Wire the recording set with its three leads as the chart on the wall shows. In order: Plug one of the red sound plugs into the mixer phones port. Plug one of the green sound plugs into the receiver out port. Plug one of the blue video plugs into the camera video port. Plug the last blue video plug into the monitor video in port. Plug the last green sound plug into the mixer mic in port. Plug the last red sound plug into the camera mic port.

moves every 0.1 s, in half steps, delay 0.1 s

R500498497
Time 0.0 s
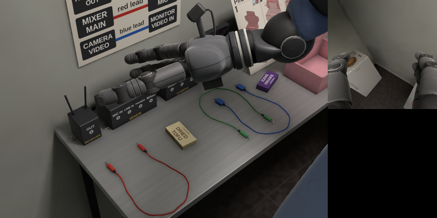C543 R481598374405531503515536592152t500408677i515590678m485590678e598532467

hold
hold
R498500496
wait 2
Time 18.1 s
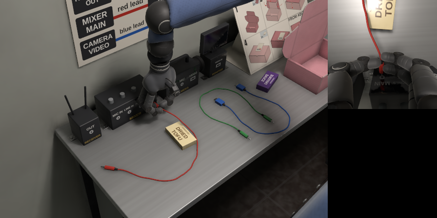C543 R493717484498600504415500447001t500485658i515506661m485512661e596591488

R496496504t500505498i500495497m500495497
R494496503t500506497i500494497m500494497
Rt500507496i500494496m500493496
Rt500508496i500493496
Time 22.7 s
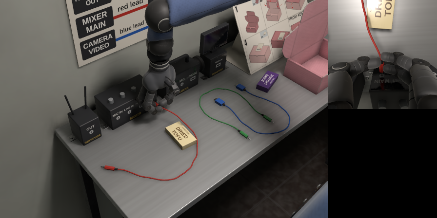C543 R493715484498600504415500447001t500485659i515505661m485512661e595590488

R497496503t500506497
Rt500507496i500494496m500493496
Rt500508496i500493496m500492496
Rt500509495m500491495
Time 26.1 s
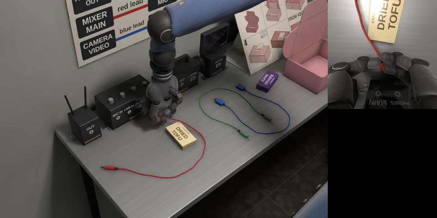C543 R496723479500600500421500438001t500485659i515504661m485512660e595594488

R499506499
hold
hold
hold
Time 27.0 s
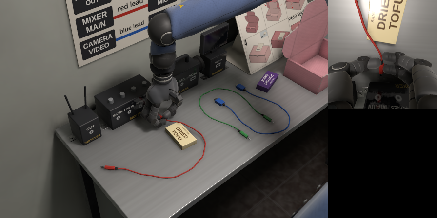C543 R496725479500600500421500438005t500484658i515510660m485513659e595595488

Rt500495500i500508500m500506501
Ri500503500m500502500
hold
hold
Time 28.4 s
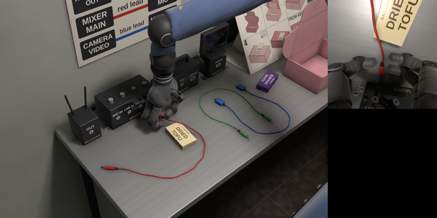C543 R497727480500600500431500427024t500476658i515523660m485523660e594595488

hold
Rt500505501i500496501m500496501
hold
Ri500495500m500495500
Rt500503500i500495500m500495500
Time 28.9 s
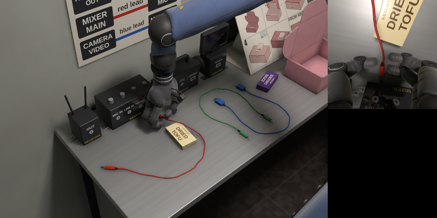C543 R497727480500600500431500427018t500480658i515520660m485520660e595595488

Ri500495500m500495500
R500504497t500502500i500496500m500496500
R500504497500500500500t500503501i500496501m500496501
Rt500503501i500496501m500496501
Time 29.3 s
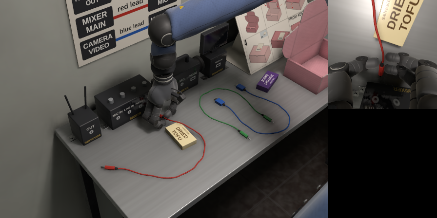C543 R497727480500600500431500427010t500482658i515515659m485515659e595595488

Rt500498501i500496501m500501501
Ri500495500
Ri500495500
Ri500495500
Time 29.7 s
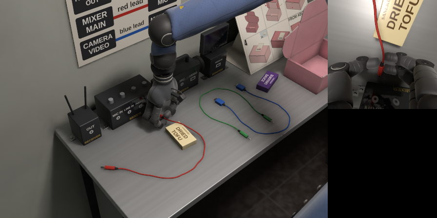C543 R497727480500600500432500427007t500483658i515510660m485513660e595595488

Ri500496501
Ri500496501
Rt500501500i500500501m500500501
Rt500505499i500498499m500497499
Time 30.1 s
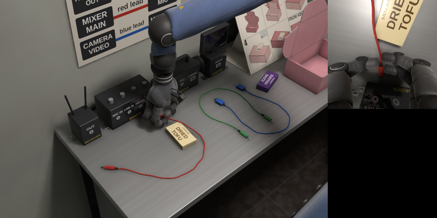C543 R497727480500600500432500427005t500482658i515505659m485514659e595595488

Rt500508497i500496498m500494498
Rt500509496i500495497m500493497
hold
Rt500507497i500496498m500493498
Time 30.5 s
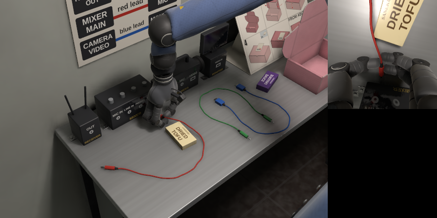C543 R497727480500600500432500427001t500485657i515504659m485513659e595595488

hold
hold
R500484497
R500468497
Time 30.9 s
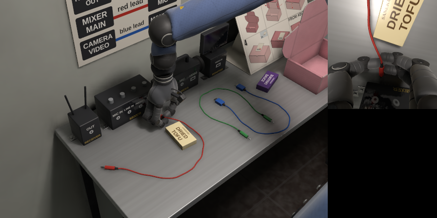C543 R497727480500600500432500427000t500486657i515503658m485513659e595595488

R500458497t500506498
R500460497t500503499i500498500m500495498
R500472497i500499500m500496499
Rt500503499
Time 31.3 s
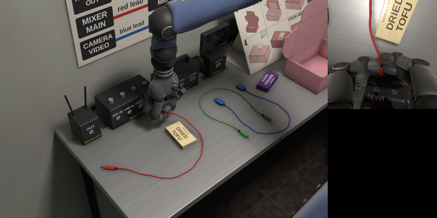C543 R497720480500600500431500427000t500486658i515503659m485513660e596591488

Rm500495498
Ri500498499
hold
hold
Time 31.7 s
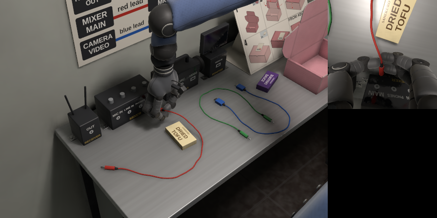C543 R497719480500600500431500427001t500485658i515504659m485513660e596590488

R514492509500506500500e514498503
R532490522500512500500e531494507
R547490536500518500500
R551494540500522500500
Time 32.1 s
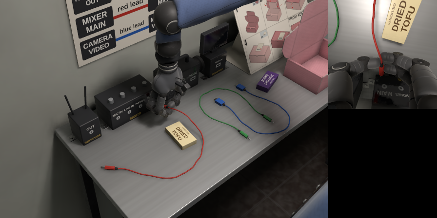C543 R502718483500600500427500431001t500485658i515504659m485513660e600589488

R543504537500520500500
R532516528501514499500
R518522516501508499500
R508524506
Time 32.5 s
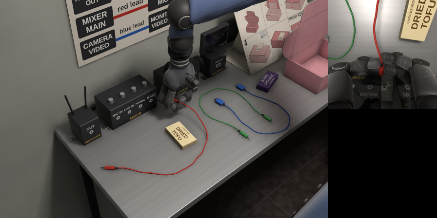C543 R510720491500600500419500441001t500485658i515504659m485513660e609591491

R503526500
R500524497e496514501
R500512497
hold
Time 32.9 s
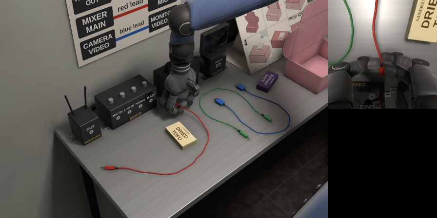C543 R511726492500600500419500442001t500485658i515504659m485513660e610594491

hold
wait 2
Rt500501499i500503500m500499499
Rt500495500i500512500m500505499
Rt500491502i500517501m500509500
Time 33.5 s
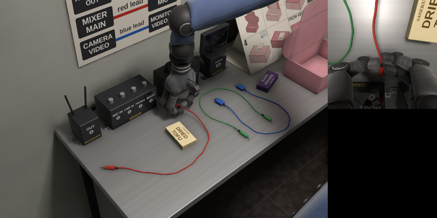C543 R511726492500600500419500442001t500485658i515505660m485513661e609594491

Rt500491502i500516501m500509500
Rt500495500i500510500m500506500
Ri500504500m500502500
hold
